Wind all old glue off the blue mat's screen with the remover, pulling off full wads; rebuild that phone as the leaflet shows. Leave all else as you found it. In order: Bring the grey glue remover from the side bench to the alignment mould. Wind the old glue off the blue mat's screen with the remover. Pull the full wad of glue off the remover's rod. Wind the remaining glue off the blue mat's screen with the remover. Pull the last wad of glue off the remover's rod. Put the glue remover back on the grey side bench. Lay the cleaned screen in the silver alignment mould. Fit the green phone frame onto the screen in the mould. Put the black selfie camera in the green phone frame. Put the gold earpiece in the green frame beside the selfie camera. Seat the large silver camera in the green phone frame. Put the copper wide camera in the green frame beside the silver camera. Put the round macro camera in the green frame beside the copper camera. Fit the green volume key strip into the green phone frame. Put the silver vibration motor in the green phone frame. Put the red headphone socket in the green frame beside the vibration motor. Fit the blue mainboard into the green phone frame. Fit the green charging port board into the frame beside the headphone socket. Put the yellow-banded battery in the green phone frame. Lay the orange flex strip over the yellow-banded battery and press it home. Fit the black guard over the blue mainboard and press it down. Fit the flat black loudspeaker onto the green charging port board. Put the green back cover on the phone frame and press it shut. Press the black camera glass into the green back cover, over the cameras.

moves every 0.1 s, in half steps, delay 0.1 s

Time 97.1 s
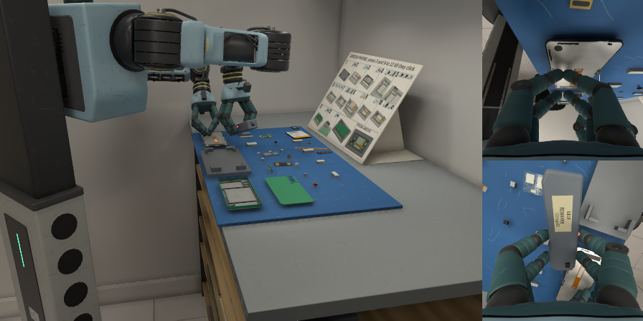C519 R500581557512597479413500450031t519476631i519524631m481527631r481476630e519520497 L474589578513577437598499520000t518508630i519494629m481492630r481509631e393538592

R499500498i499467484m499470489r499532485
R500500496i499467484m499470489r499532485
Ri499467484m499470489r499532485
R500500496i499467484m499470489r499532485
Ri499467484m499470489r499532485
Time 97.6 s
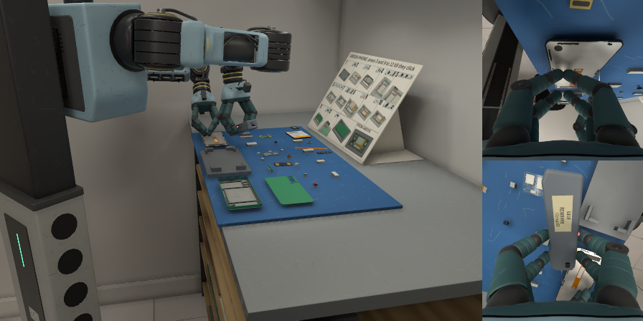C519 R500581557512597479413500450031t519476631i519524631m481527631r481476630e519520497 L474589578513577437598499520000t518508630i519494629m481492630r481509631e393538592

R500500496i499467484m499470489r499532485
Ri499467484m499470489r499532485
Ri499467484m498470489r499532485
R500500496i499467484m498470489r499532485
Ri499467484m498470489r499532485
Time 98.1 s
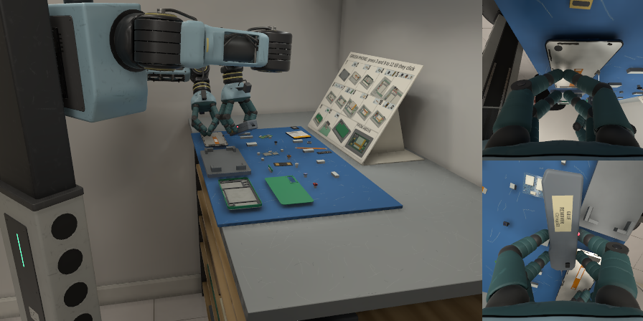C519 R500581556512597479413500450031t519476631i519524631m481527631r481476630e519520496 L474589578513577437598499520000t518508630i519494629m481492630r481509631e393538592

Ri499467484m498470489r499532485
Ri499467484m498470489r499532485
R500500496i499467484m498470489r499532485
Ri499467484m498470489r499532485
Ri499467484m498470489r499532485
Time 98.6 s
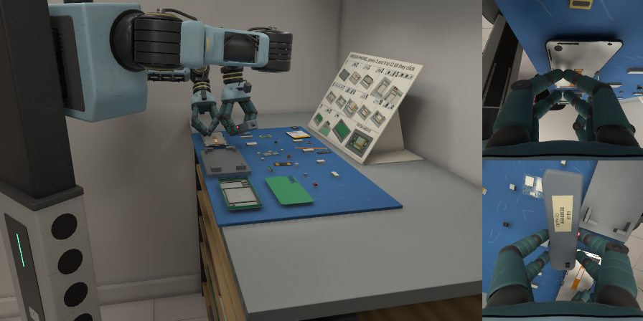C519 R501581556512597479413500450031t519476631i519524631m481527631r481476630e520520496 L474589578513577437598499520000t518508630i519494629m481492630r481509631e393538592

Ri499467484m498470489r499532485
R498500496i499467484m498470489r499532485
Ri499467484m498470489r499532485
R500500496i499467484m498470489r499532485
Rt500519493i499467484m498470489r499532485
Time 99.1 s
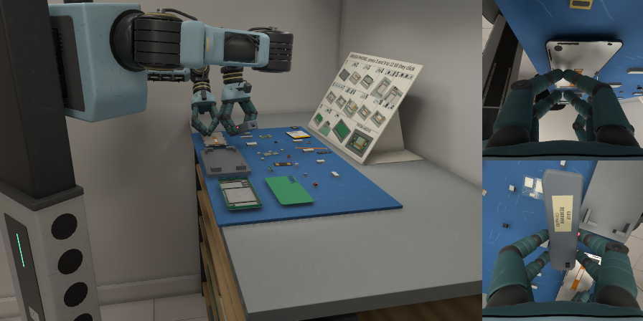C519 R501581555512597479413500450031t519476631i519524631m481527631r481476630e520520495 L474589578513577437598499520000t518508630i519494629m481492630r481509631e393538592

Ri499467484m498470489r499532485
R500498496i499467484m498470489r499532485
Ri499468484m498470489r499532485
Ri499468484m498470489r499532485
R498500496i499468484m498470489r499532485
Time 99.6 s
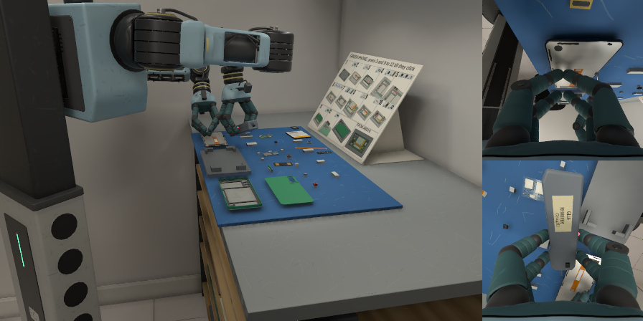C519 R501581555512597479413500450031t519476630i519524631m481527631r481476630e520520495 L474589578513577437598499520000t518508630i519494629m481492630r481509631e393538592

Ri499468484m498470489r499532485
R500500496i499468484m498470489r499532485
Ri499468484m498470489r499532485
Ri499468484m498470489r499532485
R501500497i499468484m498470489r499532485
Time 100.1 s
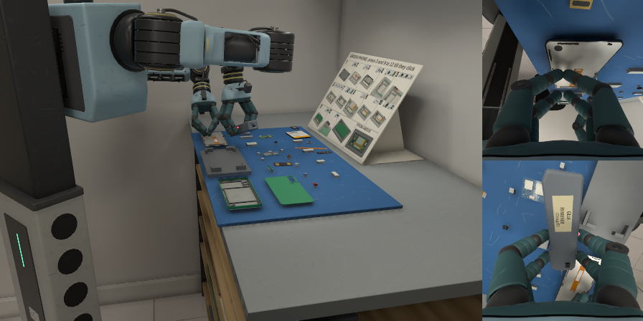C519 R501581554512597479413500450031t519476630i519524631m481527631r481476630e520520495 L474589578513577437598499520000t518508630i519494629m481492630r481509631e393538592

R500500496i499468484m498470489r499532485
Ri499468484m498470489r499532485
Ri499468484m498470489r498532485
Ri499468484m498470489r498532485
R500500496i498468484m498470489r498532485
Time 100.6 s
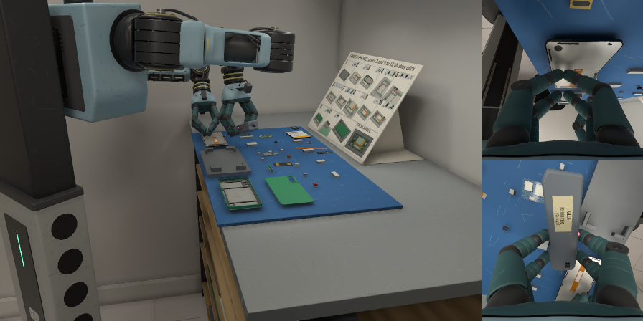C519 R501581554512597479413500450031t519476630i519524631m481527631r481476630e521520494 L474589578513577437598499520000t518508630i519494629m481492630r481509631e393538592

Ri498468484m498470489r498532485
Ri498468485m498470489r498532486
Ri498468485m498470489r498532486
R498500496i498467484m498470489r498532485
Ri498467484m498470489r498532485
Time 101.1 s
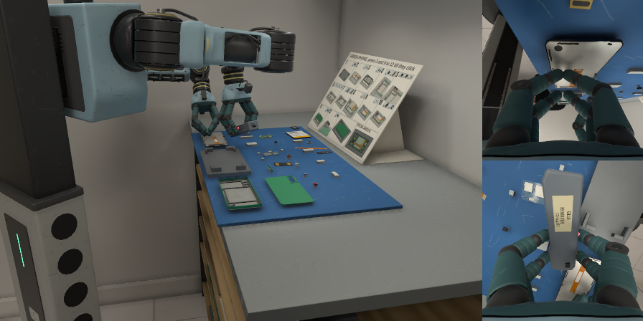C519 R501581554512597479413500450031t519476630i519524631m481527631r481476630e521520494 L474589578513577437598499520000t518508630i519494629m481492630r481509631e393538592

R500500496i498468485m498470489r498532486
Ri498468485m498470489r498532485
Ri498468485m498470489r498532486
R500500496i498467484m498470489r498532485
R499498494i498467484m498470489r498532485
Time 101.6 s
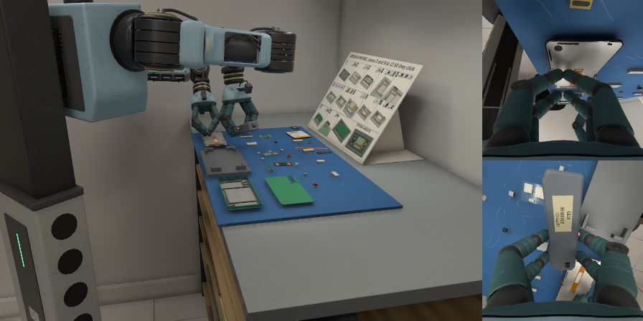C519 R501581553512597479413500450031t519476630i519524631m481527631r481476630e521520493 L474589578513577437598499520000t518508630i519494629m481492630r481509631e393538592

R500492491i498468485m498470489r498532486
R501488488i498468485m498470489r498532486
R503488483i498468485m498470489r498532486e507486492
R503492479i498468485m498470489r498532485e509490487
R504500476499500498500i498468485m498470489r498532485
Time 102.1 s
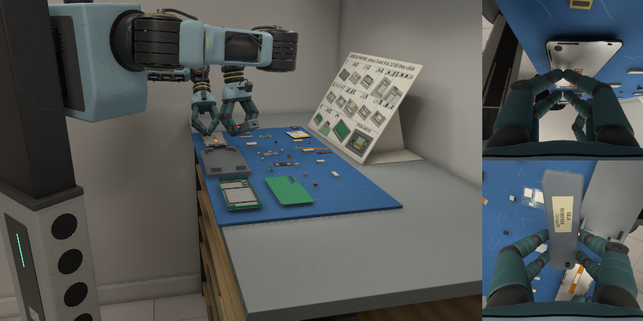C519 R501580551512597479413500450031t519476630i519524631m481527631r481476630e522519492 L474589578513577437598499520000t518508630i519494629m481492630r481509631e393538592

R503506479i498468485m498470489r498532486
R504510485i498468485m498470489r498532486
R501508493i498468485m498470489r498532486
Ri498468485m498470489r498532486
R499502498i498468485m498470489r498532486
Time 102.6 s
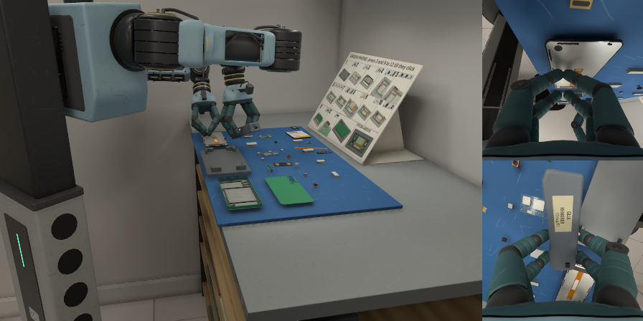C519 R502581548513597479413501450031t519476630i519524631m481527631r481476630e524519489 L474589578513577437598499520000t518508630i519494629m481492630r481509631e393538592

Ri498468485m498470489r498532486
Ri498468484m498470489r498532485
Ri498468484m498470489r498532485
Ri498468485m498470489r498532486
Ri498468485m498470489r498532486
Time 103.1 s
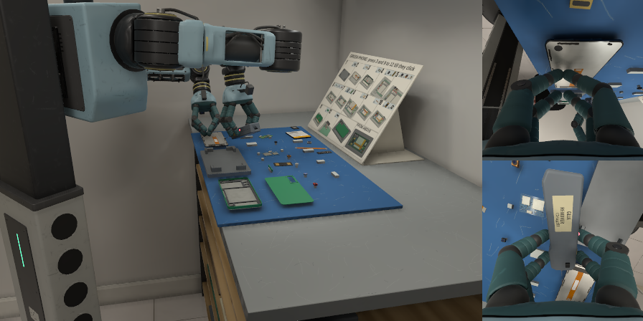C519 R502581548513597479413501450031t519476630i519524631m481527631r481476630e524519489 L474589578513577437598499520000t518508630i519494629m481492630r481509631e393538592

Ri498468485m498470489r498532486
Ri498468485m498470489r498532486
Ri498468485m498470489r498532486
Ri498468485m498470489r498532486
Ri498468485m498470489r498532486
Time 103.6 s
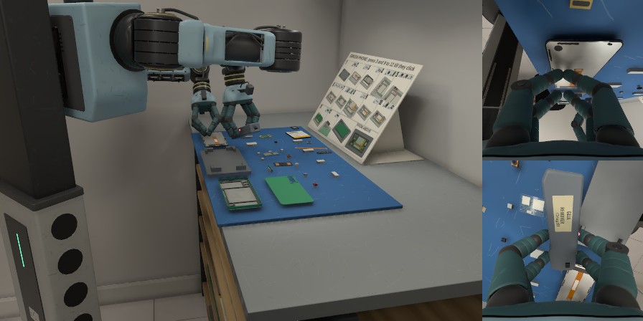C519 R502581548513597479413501450031t519476630i519524631m481527631r481476630e524519489 L474589578513577437598499520000t518508630i519494629m481492630r481509631e393538592

Ri498468485m498470489r498532486
Ri498468485m498470489r498532486
Ri498468485m498470489r498532486
Ri498468485m498470489r498532486
Ri498468485m498470489r498532486
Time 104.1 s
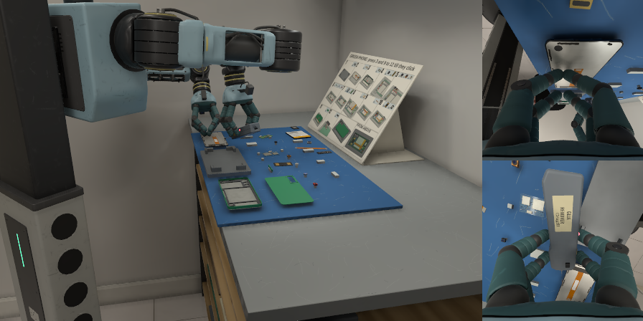C519 R502581548513597479413501450031t519476630i519524631m481527631r481476630e524519489 L474589578513577437598499520000t518508630i519494629m481492630r481509631e393538592

Ri498468485m498470489r498532486
Ri498468484m498470489r498532485
Ri498468484m498470489r498532485
Ri498468485m498470489r498532486
Ri498468485m498470489r498532486
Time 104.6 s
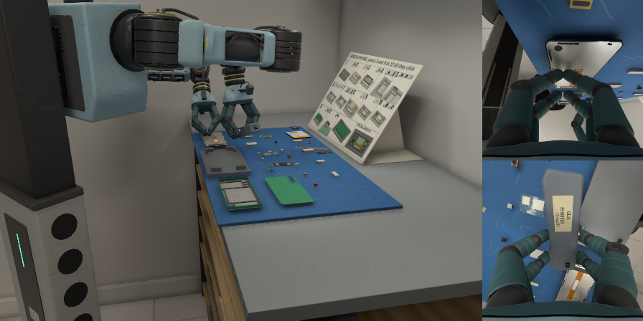C519 R502581548513597479413501450031t519476630i519524631m481527631r481476630e524519489 L474589578513577437598499520000t518508630i519494629m481492630r481509631e393538592

Ri498468485m498470489r498532486
Ri498468485m498470489r498532486
Ri498468485m498470489r498532486
R501500497i498468485m498470489r498532486
R500500496i498468485m498470489r498532486
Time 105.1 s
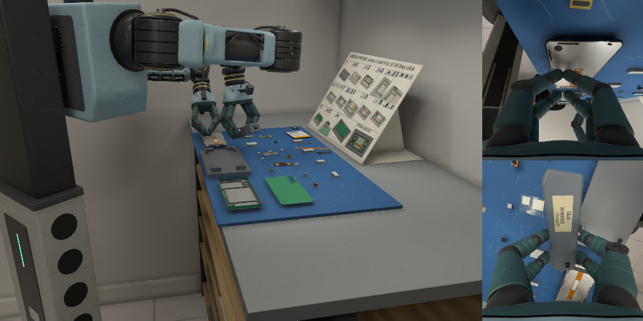C519 R502581548513597479413501450031t519476630i519524631m481527631r481476630e524519489 L474589578513577437598499520000t518508630i519494629m481492630r481509631e393538592

Ri498467485m498470489r498532486
Ri498468485m498470489r498532486
Ri498467484m498470489r498532485
R498500496i498467484m498470489r498532486
R500500496i498467484m498470489r498532486
